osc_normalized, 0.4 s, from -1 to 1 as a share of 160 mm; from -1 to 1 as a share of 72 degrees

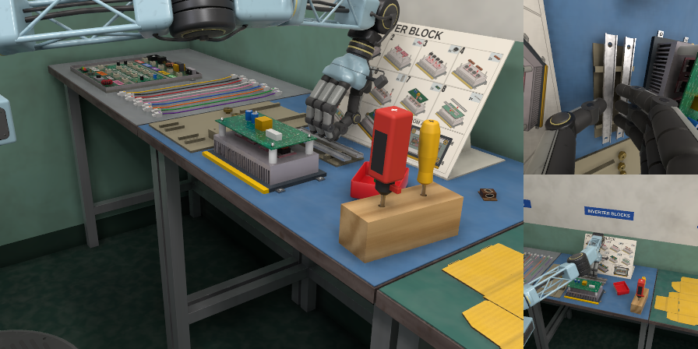R 810 -282 39, -42 4 -91, -90 9 42, 13, tips 0 -19 176, 30 17 178, 0 17 178, -30 17 178. Base. Camera -87 -1140 457, 58 71 -40, 78 -63 0

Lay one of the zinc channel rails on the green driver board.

[-0.001, -0.019, -0.012, 0.000, 0.000, 0.000, 0.83, 0.000, 0.000, 0.000, 0.000, 0.000, 0.000, 0.000, 0.000, 0.000, 0.000, 0.000, 0.000, 0.000, 0.000, 0.000]
